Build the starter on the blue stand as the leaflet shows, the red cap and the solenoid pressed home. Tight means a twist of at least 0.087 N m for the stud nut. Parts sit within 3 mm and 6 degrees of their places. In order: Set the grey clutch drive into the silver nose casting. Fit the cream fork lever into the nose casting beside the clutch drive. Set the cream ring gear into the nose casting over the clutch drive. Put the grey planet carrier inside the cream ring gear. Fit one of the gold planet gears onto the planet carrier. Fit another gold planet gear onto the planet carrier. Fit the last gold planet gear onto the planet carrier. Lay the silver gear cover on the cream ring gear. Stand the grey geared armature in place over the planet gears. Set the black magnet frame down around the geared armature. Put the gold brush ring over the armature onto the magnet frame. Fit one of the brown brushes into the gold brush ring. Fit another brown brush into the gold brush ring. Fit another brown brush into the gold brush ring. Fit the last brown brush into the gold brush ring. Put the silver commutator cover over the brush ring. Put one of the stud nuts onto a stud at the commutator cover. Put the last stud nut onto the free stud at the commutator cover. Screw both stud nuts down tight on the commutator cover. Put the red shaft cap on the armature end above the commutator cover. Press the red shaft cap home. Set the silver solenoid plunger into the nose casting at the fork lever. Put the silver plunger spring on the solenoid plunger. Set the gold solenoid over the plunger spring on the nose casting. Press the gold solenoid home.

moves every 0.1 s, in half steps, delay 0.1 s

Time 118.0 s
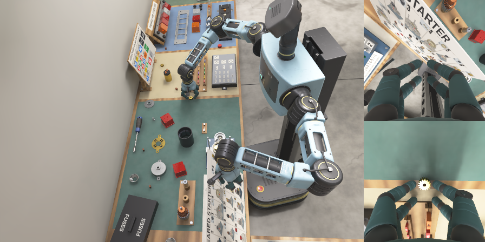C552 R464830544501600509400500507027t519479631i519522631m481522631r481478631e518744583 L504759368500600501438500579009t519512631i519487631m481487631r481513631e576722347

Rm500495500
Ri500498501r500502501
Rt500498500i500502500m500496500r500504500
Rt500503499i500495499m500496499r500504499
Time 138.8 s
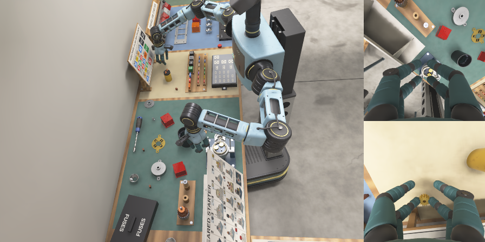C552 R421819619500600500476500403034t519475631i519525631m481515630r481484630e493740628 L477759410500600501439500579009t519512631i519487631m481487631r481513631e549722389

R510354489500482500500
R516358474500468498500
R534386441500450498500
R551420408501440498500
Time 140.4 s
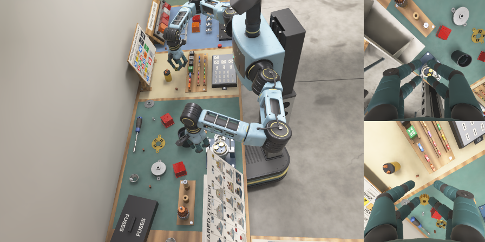C552 R454782557499600501582501442034t519475631i519525631m481515630r481484630e490731627 L477759410500600500439500579009t519512631i519487631m481487631r481513631e549722389

R566482359500430498500e418502404
R571482362500430498500e422496393
R578480367500432498500
R583482372498432499500
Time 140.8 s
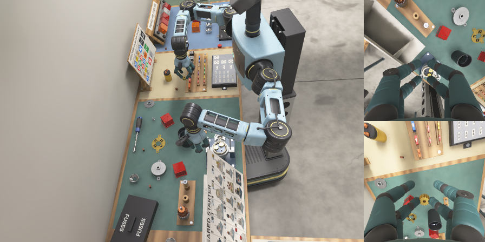C552 R464780535500600502597501477034t519475631i519525631m481515630r481484630e477732612 L477760409500600500439500579009t519512631i519487631m481487631r481513631e549721389

R586480373498432499500
R588482373498430499500
R585480371498430499500
R581480372498432499500
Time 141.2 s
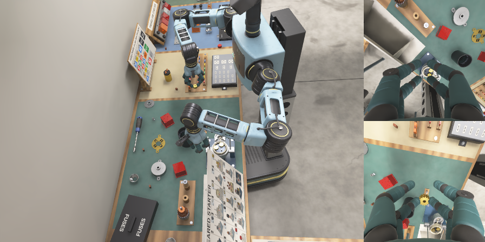C552 R477777515500600501599500514034t519475631i519525631m481515630r481484630e468731592 L477760409500600501439500579009t519512631i519487631m481487631r481513631e549722389

R574476378498436499500
R566470388498440499500
R552464414498450499500
R537460440498462500500
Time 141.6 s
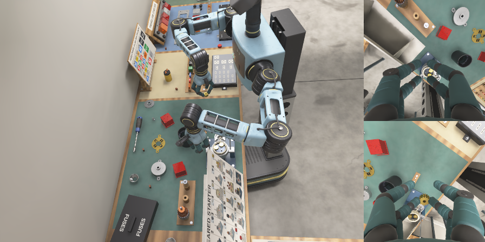C552 R488773496500600501588499547034t519475631i519525631m481515630r481484630e465729570 L477760409500600501439500579009t519512631i519487631m481487631r481513631e549722389

R521468468498476500500
hold
hold
hold
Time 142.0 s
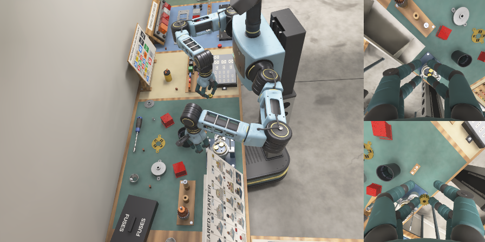C552 R492768490500600501581500558034t519475631i519525631m481515630r481484630e466726561 L477760409500600501439500579009t519512631i519487631m481487631r481513631e549722389

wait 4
R501500504
hold
hold
B501503504
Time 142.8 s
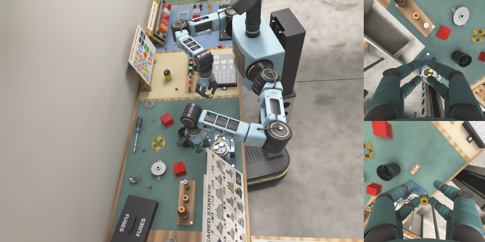C552 R491768490500600501581500558034t519475631i519525631m481515630r481484630e466726561 L477760409500600501439500579009t519512631i519487631m481487631r481513631e549722389

B505513514
B510526528
B514539542
B517548552
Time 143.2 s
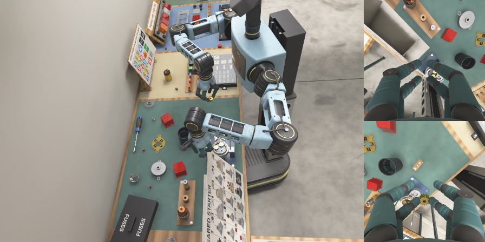C552 R492768481500600500578500563034t519475631i519525631m481515630r481484630e464726552 L481759400500600500435500576009t519513631i519487631m481487631r481513631e552722383

B519552556
B518551555
B516546549
B513536540
